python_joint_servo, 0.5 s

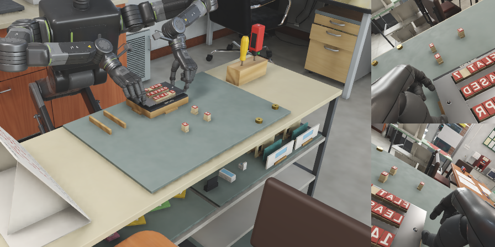R joints 115 25 -100 123 36 -76 102, 526 29 66, 31 21 -93, 93 15 34, 13, tips 18 27 124, 15 67 126, 6 43 74, -10 40 66, -22 39 60. L joints 143 67 -124 134 64 -63 91, 478 224 59, 5 -23 -97, -98 -21 -1, 32, tips 17 -14 125, 16 -79 126, 6 -44 74, -10 -40 66, -21 -40 59. Torso joints 126. Base. Camera 1717 -582 793, -71 48 -52, 54 84 4
right.servo_j([2.005, 0.431, -1.740, 2.138, 0.625, -1.319, 1.785])
right.gripper.move(0.013)
right.move_thumb(0.018, 0.027, 0.124)
right.move_index(0.015, 0.067, 0.126)
right.move_middle(0.006, 0.043, 0.074)
right.move_ring(-0.010, 0.040, 0.066)
right.move_little(-0.022, 0.039, 0.060)
left.servo_j([2.491, 1.164, -2.167, 2.346, 1.119, -1.093, 1.591])
left.gripper.move(0.032)
left.move_thumb(0.017, -0.014, 0.125)
left.move_index(0.016, -0.079, 0.126)
left.move_middle(0.006, -0.044, 0.074)
left.move_ring(-0.010, -0.040, 0.066)
left.move_little(-0.021, -0.040, 0.059)
torso.move(0.126)
base.move(0.000, 0.000, 0.000)

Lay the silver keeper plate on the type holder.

right.servo_j([2.092, 0.451, -1.695, 2.139, 0.742, -1.313, 1.744])
right.gripper.move(0.014)
right.move_thumb(0.018, 0.026, 0.125)
right.move_index(0.015, 0.067, 0.125)
right.move_middle(0.006, 0.044, 0.074)
right.move_little(-0.021, 0.039, 0.060)
left.servo_j([2.538, 1.188, -2.061, 2.323, 1.263, -1.171, 1.496])
left.gripper.move(0.031)
left.move_thumb(0.016, -0.015, 0.125)
left.move_index(0.015, -0.079, 0.125)
left.move_middle(0.007, -0.043, 0.074)
left.move_little(-0.022, -0.040, 0.059)
torso.move(0.125)
